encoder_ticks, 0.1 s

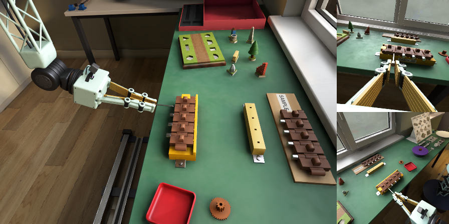R joints -55 71 109 -87 68 0, 656 359 41, 73 -57 -38, -62 -79 0, 12. Torso joints 250. Base. Camera 467 -161 527, 32 64 -70, 85 -52 -8
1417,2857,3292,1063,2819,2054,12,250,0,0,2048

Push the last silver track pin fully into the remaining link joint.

1425,2859,3291,1055,2820,2054,0,250,0,0,2048
